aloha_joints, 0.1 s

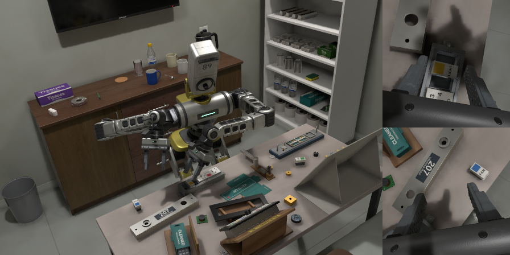R joints 152 80 -120 131 82 -102 -102, 371 -373 173, 49 -33 -81, -56 -83 0, 61. L joints 98 -4 -86 86 -89 58 11, 383 -225 86, 10 -58 -81, -99 -16 -1, 55. Torso joints 238. Base. Camera 1563 -636 1084, -80 30 -52, 39 91 -9
[1.710, -0.064, -1.505, 1.499, -1.557, 1.019, 0.193, 0.50, 2.656, 1.391, -2.088, 2.294, 1.430, -1.778, -1.779, 0.55, 0.238, 0.000, 0.000, 0.000]

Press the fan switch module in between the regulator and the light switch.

[1.783, 0.029, -1.466, 1.592, -1.543, 1.073, 0.309, 0.50, 2.644, 1.387, -2.095, 2.280, 1.420, -1.787, -1.759, 0.55, 0.238, 0.000, 0.000, 0.000]
